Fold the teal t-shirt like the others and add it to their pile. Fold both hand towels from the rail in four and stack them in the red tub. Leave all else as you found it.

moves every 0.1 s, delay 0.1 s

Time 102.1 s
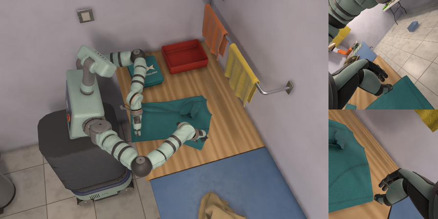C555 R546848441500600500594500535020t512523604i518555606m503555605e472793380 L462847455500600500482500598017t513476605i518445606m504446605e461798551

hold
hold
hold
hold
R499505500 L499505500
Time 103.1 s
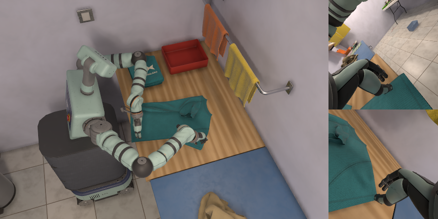C555 R546854442500600500593500536020t512523604i518555606m503555605e473795380 L462854456500600500482500598017t513476605i518445606m504446605e461802551

R498509500 L499509500
R499508500 L499508500
R499507500500501500500 L499507501
R499506501 L499507501
R499505501 L498506500
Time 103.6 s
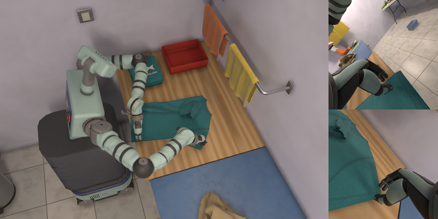C555 R546859441500600500594500535020t512523604i518555606m503555605e473797381 L462859456500600500482500598017t513476605i518445606m504446605e462806551

R499505501 L498505500
R498504500 L499504501
R498504500 L499504501
R499503500 L499504501
R499502501 L498503501
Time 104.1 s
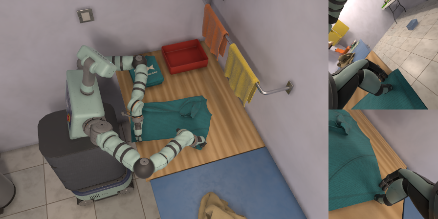C555 R545863441500600500594500535020t512523604i518555606m503555605e474798381 L462863455500600500482500598017t513476605i518445606m504446605e462808551

Li500501500
L499501500500500501500
Lm499500500
hold
Rt501500500i500499500 Li500501500
Rt501505499i500496499m500498499 L499501501t501495499i500504499m500502500
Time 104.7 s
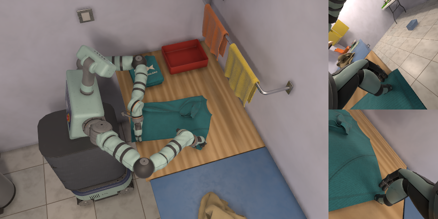C555 R545863442500600500594500535019t512524604i518555606m503555605e474799381 L461863455500600500482500598016t513476604i518446605m503447605e462809551

Rt501510498i500493498m500496499 L499501502t501490497i500507498m501503499
R499501501t502514496i500491497m500495498 Lt501486496i500509497m501505498
L499501502
Ri500495499
Rm500499500 L498500502
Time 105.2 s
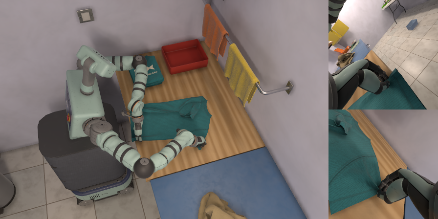C555 R546863442500600500594500535002t514535601i518547603m503550603e474799381 L461863456500600500482500598001t513466602i518453604m504451603e462809551

R498499501 L498500502i500504499
R498499502t500504499i499497499m500498500 L498500502t501495498m500502500
Rt500505499i499496499 L499500502
Rm500498500 L499500503i499505499
Lt501494499
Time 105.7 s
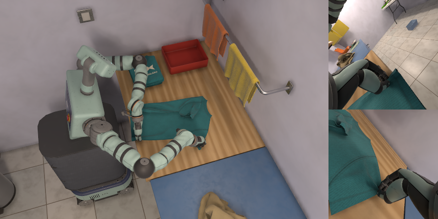C555 R545863442500600500594500535001t513535602i517547604m503550604e474799381 L461863457500600500482500598001t513466602i518453604m504451604e462809552

Rt501506498i500495499m500498500 L499500502t501494498
Rm500497500 L499500502t501493498i500505498m500502499
Li500506498m500503500
Rt501507498i500495498
Ri500494498m500497499
Rt501508497 Lt501492498m500503499
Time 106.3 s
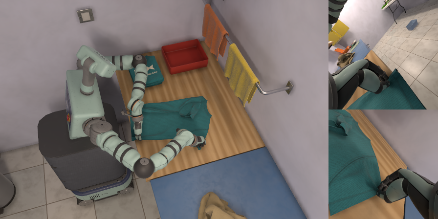C555 R545863442500600500594500535000t513534603i517546604m503548604e474799381 L461863457500600500482500598001t513466603i518453604m504452604e461809553

hold
Lt501492497i499507498
R499497502 L499499502t501492497m500503499
R498493503 L499497503m500504499
R498490504 L499495503t501491497
R498489503 L498493503
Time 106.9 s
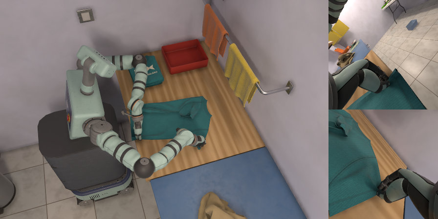C555 R545862443500600500594500535000t514534603i518546604m503548604e474798381 L461863458500600500482500598000t513466603i517453605m504453605e461809553

R498489503 L498493502i500508497
R499489503 L498493502
R499490503 L498493503
R499490503 L499493503m500504498
R499493502 Lt501490496
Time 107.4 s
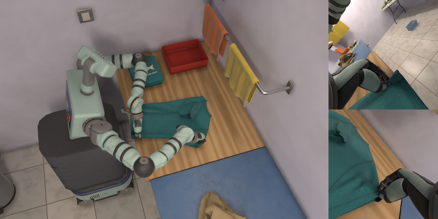C555 R545857444500600500594500535000t514534603i518546604m503548604e474797382 L461860459500600500482500598000t513466603i517454605m504453605e461806554

R499496501
hold
hold
R498492503 L498496502
R497486506499500500500 L498494503499500500500
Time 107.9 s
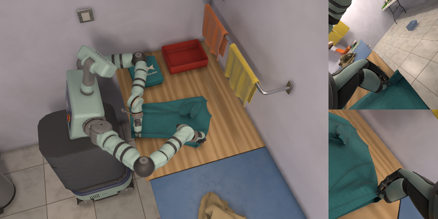C555 R545856444500600500594500535000t514534603i518546604m503548604e474796382 L461859459500600500482500598000t513466603i517454605m504453605e461806555

R497484508 L498494503
R497485508499500500500 L498495503499500499500
R497485509498500499500 L499495503499500499500
R497485510 L499495503499500500500
R497485511499500500500 L499495504499500500500
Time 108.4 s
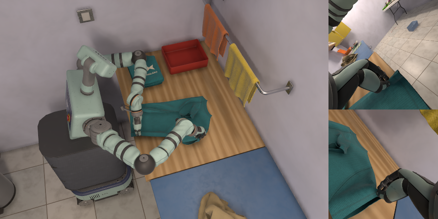C555 R544848449501600498594500535000t514534603i518546604m503548604e475794383 L461856460500600498482502598000t513466603i517453605m504453605e461805557

R497486511498500500500 L498495504499500500500
R497485512497500499500 L498495504499500500500
R496485513496500499500 L498494504498500500500
R496485515495500500500 L498494505
R496485517495500500500 L498495505499500500500
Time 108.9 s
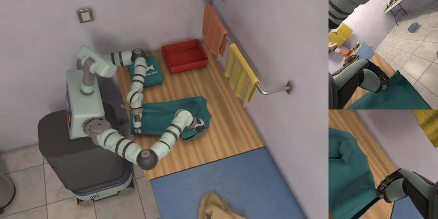C555 R543841455501600492594502535000t514534603i518546604m503548604e478791388 L461854462500600496482504598000t513466603i517453605m504453605e460804560

R496486517495500499500 L498495505499500499500
R496487517495500499500 L498496506498500499500
R496489518495500499500 L498497506
R496491519495500499500 L498497506499500500500
R496493518494500499500 L498498505499500500500
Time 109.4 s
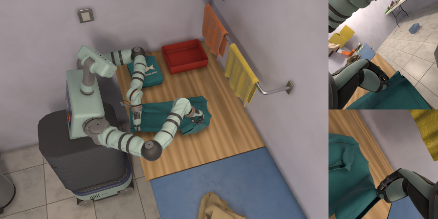C555 R542834464502598483594504534000t514534603i518546604m503548604e483787397 L460852465501600493482507598000t513466603i517453605m504453605e459804563

R496495518493499499500 L498499505498500500500
R496495519494499499500 L498499506
R495495520494500499500 L498498506498500499500
R495496520494500498500 L497498505
R496497520494500499500 L497499506498500500500
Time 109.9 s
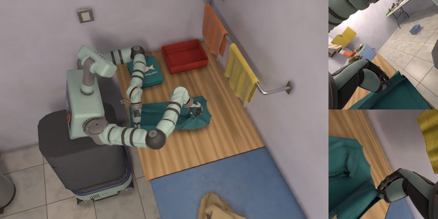C555 R541832474504596471594507534000t514534603i518546604m503548604e487784408 L460852468502599490482510598000t513466603i517453605m504453605e458806568

R496497520494500499500 L498499506
R496498519493500499500 L498499505498500500500
R495499518493500499500 L498500505
R495501518493500498500e502493530 L498501505499500499500
R496504518493500498500e500492532 L498501504498500499500
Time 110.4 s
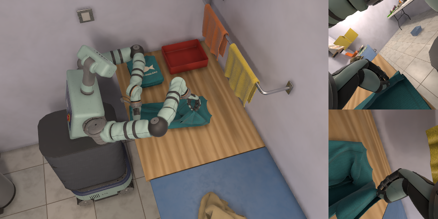C555 R539832484505591459594510533000t514534603i518546604m503548604e490780422 L460853471502599487482513597000t513466603i517453605m504453605e457808572

R496506518493500499500e500496531 L497501504
R496509517492500499500e501502531 L497502505498500500500
R497510516492500499500e499502531 L499502504
R497510515493500499500e497500531 L499502504499500500500
R496508514493500498500 L498502503498500500500
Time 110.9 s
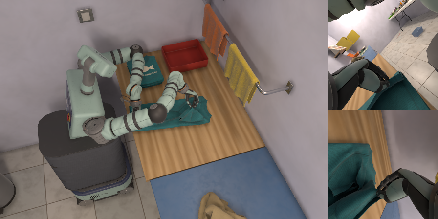C555 R538837493507584446594513531000t514534603i518546604m503548604e489778439 L459854473502599484482516597000t513466603i517453605m504453605e455811575

R496510512494499498500 L497502503
R497511511495499499500 L498502503499500500500
R498511510495500499500 L499503502
R498512510495500499500 L499503502499500499500
R497513510495500499500 L499502503
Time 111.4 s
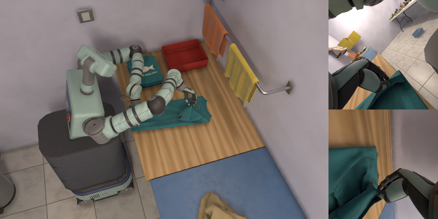C555 R537844500509577437594514530000t514534603i518546604m503548604e488780452 L459856475502598481482519597000t513466603i517453605m504453605e454814578

R497514509495500499500 L498502502499500500500
R497515507496500499500 L498503502
R498514506496500500500 L498503501499500500500
R498508504497499500500 L498501500
hold
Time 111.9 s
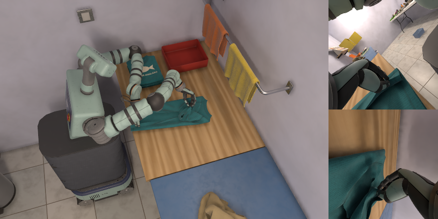C555 R536852504509571430595516528000t514534603i518546604m503548604e486787462 L459858476502598479482521596000t513466603i517453605m504453605e452817580

hold
hold
hold
R500499499
R500499498
hold
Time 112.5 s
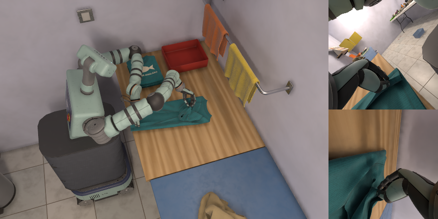C555 R536852504510571430594516529000t514534603i518546604m503548604e486787463 L459858476502598479482521596000t513466603i517453605m504453605e452817580

hold
hold
R499501501500501500500 L499499500
R498504503 L499500500
R498505504
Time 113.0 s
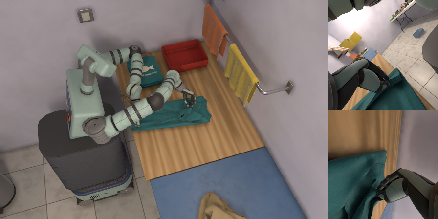C555 R536853504509571430595516528000t514534603i518546604m503548604e486788463 L459859476502598479482521596000t513466603i517453605m504453605e452817580

R498505504 L499500500
R498505503
R498504503 L498500500t501491497
L498499501t501493498i500507498m500503499
L499499502i500506498
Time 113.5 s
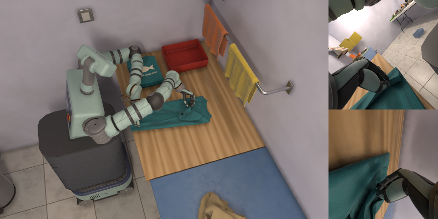C555 R536856507509571430595516528000t514534603i518546604m503548604e485791466 L458859476502598479482521596000t513466603i517453605m504453605e452818580

Rt500505499i500496499m500499500 L499498501t501496499i500504499m500501500
Rt499498501i500502500m500502501 L499498501t500501500i500499499m500499500
Rt499492502i500506501m500505501 L499498501t500506501i500495500m500496500
Rm500504501 L498499501i500496500m500497500
Rt500490501i500508501m500506500 L498499501t500508501i500493501m500494500
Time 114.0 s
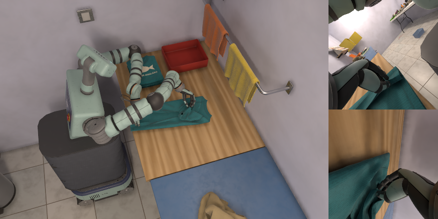C555 R536856507509571430595516528007t513531604i518549605m503550605e485791466 L458859478502598479482521596005t513469604i518451605m503451605e451817582

R498499500t500494500i500505500 L499498502i500496500m500496500
R497498504502500500500 L498498503t500503500
R497496507503500500500 L498497504
R497494507503500500500 L498496504
R497492506503500500500 L498495504
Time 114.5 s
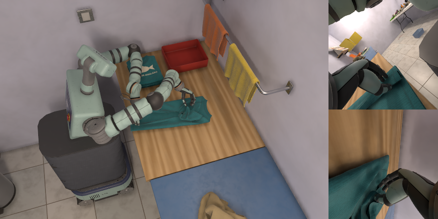C555 R535856509509573432595515529020t513523604i518555605m503555605e485791467 L458858480503598479482521596015t513475604i518447605m503446605e450817583

R497491504503500501500 L498494504
R498490503504500501500 L499493505t500501500
R498489501506500500500 L499492504502500500500
R498488499509500501500 L499491504504501500500t500502500i500499500m500499500
R498486496512500502500 L500489504506501501500
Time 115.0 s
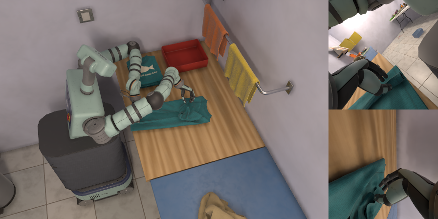C555 R534852512508578439594514530020t513523604i518555605m503555605e485788465 L458855483503598481482519597016t513475604i518446605m503446605e449813586

R497484494515500502500t500499500i500501500m500501500 L500487503507500501500t500502500i500498500m500498500
R496480493516500502500 L501484503507500501500
R495478492516500503500e509497464 L501482503508500501500t500502500i500498500m500498500
R495476491516500503500e508499464 L502480504508500501500t500501500
R495477490515500502500e505498467 L502481504507500501500
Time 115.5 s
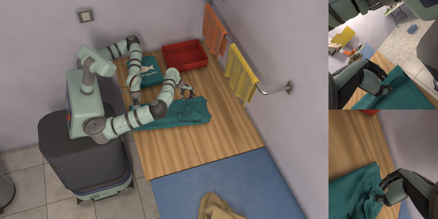C555 R533842510505593464594508534021t513523604i518556605m503556605e490783448 L459847485501600495482505598021t513478604i518444605m503444605e450800583

R496485494509500501500e502498482 L500487502505500501500
R498494498 L499495500
hold
hold
hold
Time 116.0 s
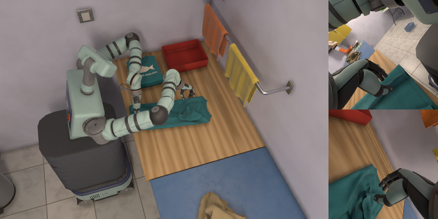C555 R532838508504597474594506534021t513523604i518556605m503556605e490781438 L459843487500600500482500598021t513478604i518444605m503443605e450793582

hold
hold
L499499499
hold
R498498499
R498498499
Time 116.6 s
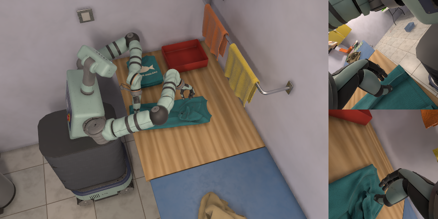C555 R532838508504597474594506534021t513523604i518556605m503556605e490781439 L459843486500600500482500598021t513478604i518444605m503443605e451793581

hold
B497497499
B490488495
B480477490
B471467486
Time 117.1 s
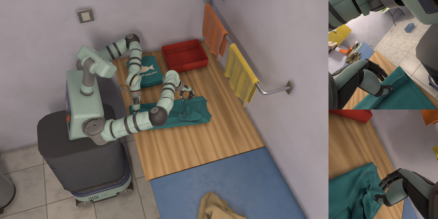C555 R530838504503596473594506533021t513523604i518556605m503556605e489781435 L458844483499600499483500599021t513478604i518444605m503443605e450793578

L497498493 B466461483
B465461482
B469466485
B477474489
B488486493
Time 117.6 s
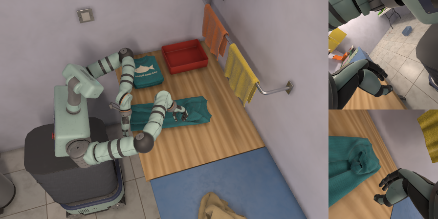C555 R519837467502597474596505528021t513523604i518556605m503556605e475781405 L445843451500600501489499599021t513478604i518444605m503443605e444793550

hold
hold
hold
hold
L496498496500500499500
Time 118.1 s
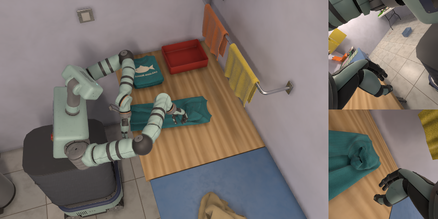C555 R519838466501596474596506527021t513522604i518556605m503556605e472781400 L445844450499600500490500599021t513478604i518444605m503443605e443794545

hold
hold
hold
hold
hold
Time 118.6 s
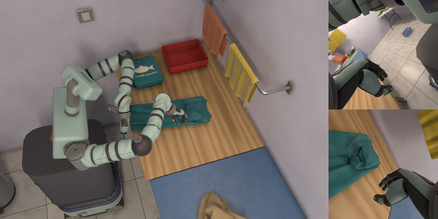C555 R518838465501597474596506527021t513522604i518556605m503556605e472781399 L445844449500600500490500599021t513478604i518444605m503443605e443794545

R489498501502494501500 L499499513500499500500
R480499503505487502500 L501499526500498500500t500499500
R477500505506485502500 L501499530500498500500t500499500
R477500505505485502500 L501499530500498500500i500499500
R477500504505485503500 L501499528501498500500i500501500
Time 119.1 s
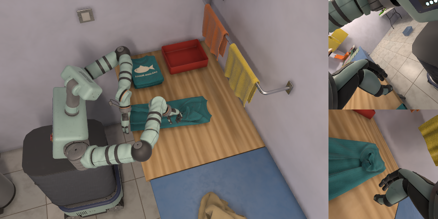C555 R511838467504598481589505544021t513522604i518556605m503556605e472782393 L446844460500600499487501599021t513477604i518444605m503443605e438794554

R477500503505485503500 L501499527501498500500
R477501502505485503500 L501499526500498500500i500501500
R476501503506485503500 L501499526500498500500i500499500
R476502502506485503500t500505499i500497499m500499499 L501499525501498500500i500501500m500501500
R477502502505485503500t500501500i500499500m500499500 L501500523501498500500i500499500m500499500
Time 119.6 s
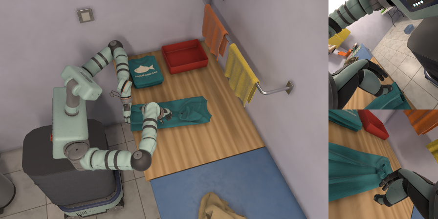C555 R498839470503600492573503569021t513523604i518556605m503556605e472786384 L447844475500600499483501599021t513477604i518444605m503443605e427796568

R477501502505485503500t500504500i500498500 L501500522501498500500t500496499i500502500m500501500
R476502502505485503500t501507498i500496499m500498499 L500499522500498501500t499500500i500501500
R476502502503486502500t500499500i500501500m501500500 L500499520500498500500t500501500i500501500
R475502502501486501500i500501500 L500500519t500502500
R475503502500486500500m500501501 L500501519501499500500t500501500
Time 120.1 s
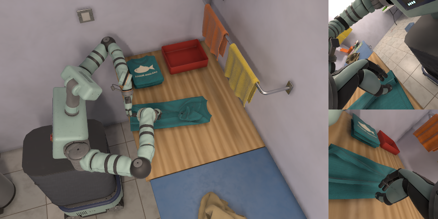C555 R485841471500600500550500586014t513527603i518553605m503555604e471790377 L448844488500600500480500598019t512476604i518445605m503444605e416796576

R475504501500487500500 L500501519
R474504501500487501500 L500501518500499500500
R474503501500486501500 L499501517500498500500
R474504501500486500500 L499501517
R473505501500487500500 L499502516
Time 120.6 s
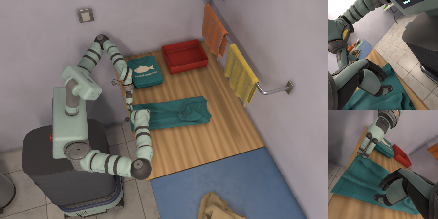C555 R471844473500600500526500597019t513524604i518555605m503556605e471792376 L448846498500600500477500597019t513477604i518445605m503444605e406796582

R473505500500487501500 L500502515500499500500
R474505500500486501500 L500502514
R473506500500486500500 L499502513501499500500
R475506500500488500500e501496506 L499502512501499500500
R484503500500493500500e500492505 L499501507
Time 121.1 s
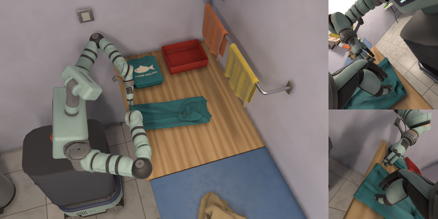C555 R457847473500600500500500600019t513524604i518555605m503556605e473794378 L448848507500600500476500597019t513477604i518445605m503444605e398796584

hold
R498499499500499501500
hold
L499498499
hold
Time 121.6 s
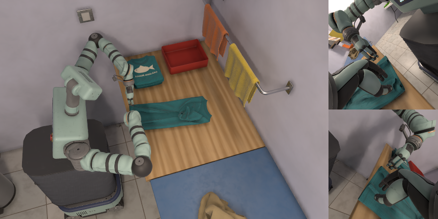C555 R454848473500600500495500600019t513524604i518555605m503556605e472792380 L448848508500600500476500597019t513477604i518445605m503444605e397796585

hold
hold
L500498499
hold
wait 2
R499504499 L499504499
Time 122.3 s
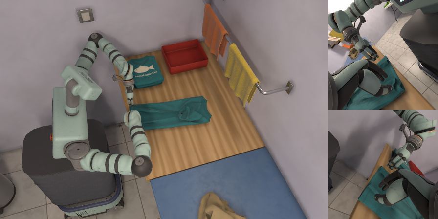C555 R454848473500600500496500600019t513524604i518555605m503556605e472792379 L448848508500600500476500597019t513477604i518445605m503444605e397796585

R499509498 L499509499
R499510498 L500510500
R499510499 L500510500
R499509499 L500509500
R499509499t500499500i500501500 L499508499i500499500
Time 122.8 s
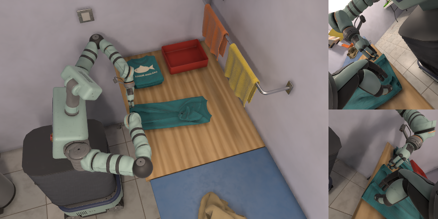C555 R454853473500600500495500600019t513524604i518555605m503556605e473795380 L449853508500600500476500597019t513477604i518445605m503444605e397798585

R499508499 L499508499
R499507499 L499507499
R499507499 L499506499
R499506499 L499506500
R499505499 L500506500
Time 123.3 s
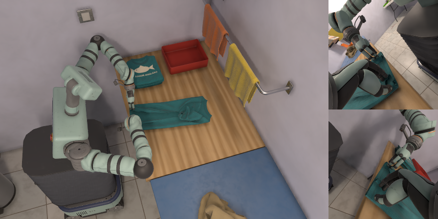C555 R454858473500600500496500600020t513523604i518556605m503556605e474798380 L449858508500600500476500597020t513477604i518444605m503444605e398801585

R499505499 L500505499
R499505499 L499504499e502500500
R499505499 L499504499
R499504499 L499504499
R499503499 L499503499
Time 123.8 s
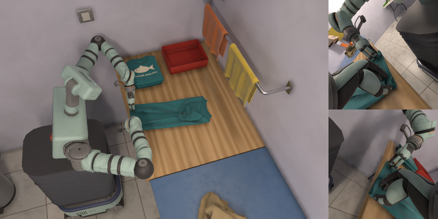C555 R454862473500600500495500600020t513523604i518556605m503555605e474800380 L449862508500600500476500597020t513477604i518444605m503445605e399802585

L499502499m500499501
R499500500i500500501
L499501500i500499501
Ri500501501m500501500 Lt501501501m500497502
Rt500502500i500499500m500499500 Lt500499500i500501500m500499501
Rt500504500i500497500 Lt501496499i500502499m500501500
Rt501509498i500494498m500497499 L499502500t501490497i500505498m500503499
